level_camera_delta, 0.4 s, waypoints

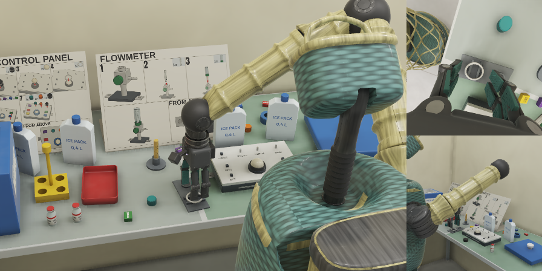R 20 1051 1285, 0 100 0, -36 0 93, 61. Camera 1109, 2 57 82, 100 -4 0

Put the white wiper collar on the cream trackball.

R501528501
